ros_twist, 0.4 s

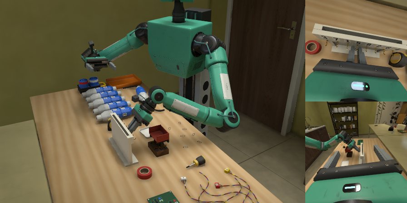R 545 -80 304, 28 96 -7, 96 -26 13, 110. L 650 213 104, 64 -26 -73, -37 -93 1, 10. Camera 1388 1104 814, -64 -63 -44, -70 72 -3

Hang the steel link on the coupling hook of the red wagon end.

right_twist: {linear: {x: 0.000, y: 0.000, z: 0.000}, angular: {x: 0.00, y: 0.00, z: 0.00}}
right_gripper: {position: 0.110}
left_twist: {linear: {x: -0.001, y: 0.000, z: 0.008}, angular: {x: 0.00, y: 0.01, z: 0.00}}
left_gripper: {position: 0.007}
